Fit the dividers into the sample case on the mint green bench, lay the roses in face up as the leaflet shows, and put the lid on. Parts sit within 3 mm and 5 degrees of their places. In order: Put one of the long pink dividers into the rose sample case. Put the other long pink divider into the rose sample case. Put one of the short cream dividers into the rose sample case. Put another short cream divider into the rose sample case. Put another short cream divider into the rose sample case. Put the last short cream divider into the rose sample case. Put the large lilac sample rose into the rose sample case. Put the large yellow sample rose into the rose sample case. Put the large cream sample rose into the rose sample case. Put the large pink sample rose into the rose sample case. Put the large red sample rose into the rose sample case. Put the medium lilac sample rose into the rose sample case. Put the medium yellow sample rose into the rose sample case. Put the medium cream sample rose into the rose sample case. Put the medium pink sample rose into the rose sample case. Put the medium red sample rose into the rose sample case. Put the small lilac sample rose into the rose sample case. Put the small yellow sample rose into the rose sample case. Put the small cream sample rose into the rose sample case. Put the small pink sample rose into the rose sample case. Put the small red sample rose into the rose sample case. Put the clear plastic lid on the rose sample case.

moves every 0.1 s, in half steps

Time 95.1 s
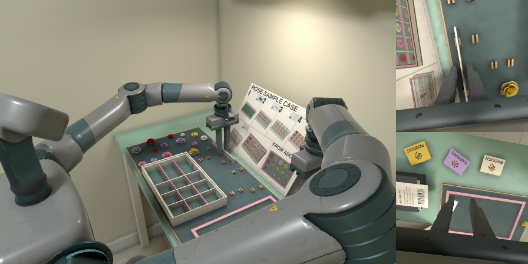C529 R565642396500600500411500454034e540566314 L517677519500600500411500455022e431607510

L498502498
hold
hold
L498498500500500500478
hold
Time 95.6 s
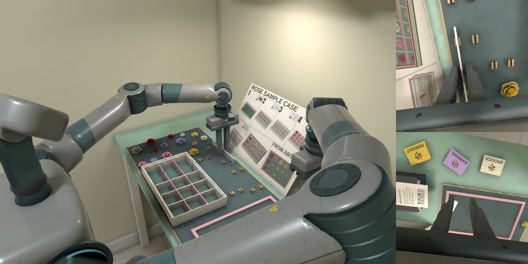C529 R565642396500600500411500454034e540566314 L517677519500600500411500455004e431607510

hold
hold
L498494498
L498488498
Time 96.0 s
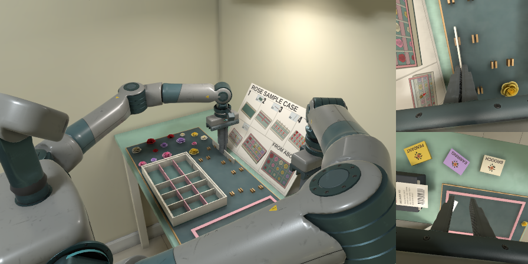C529 R565642396500600500411500454034e540566315 L517677519500600500411500455002e431607510

L500472498
L498452498
L495436495502490500500e503464492
L486430490500476500500
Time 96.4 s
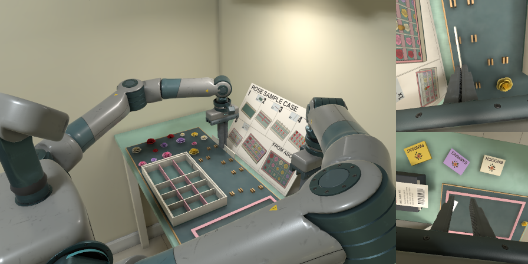C529 R565642396500600500411500454034e540566315 L516669518501600500412501452002e431604510

L473440482500462500500
L458458474500454500500
L446476465500452500500
L442488460498452500500
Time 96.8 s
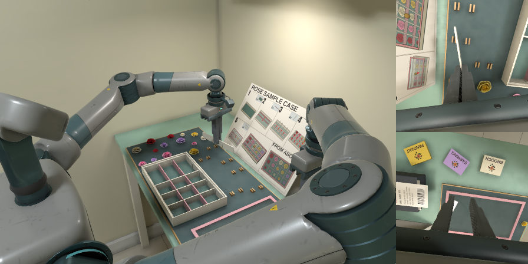C529 R565642396500600500411500454034e540566314 L511663515501600501426501433002e425598512

L439494458498452500500
L439498456498452500500
L437498457498452502500
L437498457498454502500e453488513
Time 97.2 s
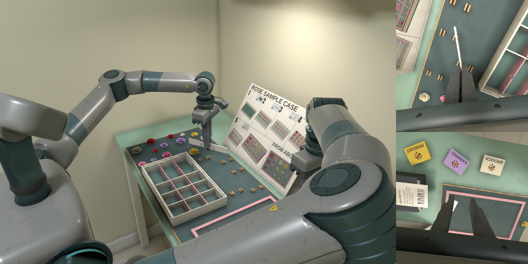C529 R565642396500600500411500454034e540566315 L499662507501600501451501413002e415596515

L437498459498454500500e455486511
L437498459498452500500
L439498458498452500500
L439498456498452500500
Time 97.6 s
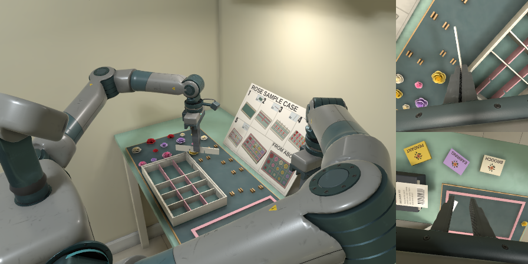C529 R565642396500600500411500454034e540566315 L488662500501600500478501402002e406593518

L439498456498452502500
L439498456498452502500
L437498459498452502500
L439498458500452500500
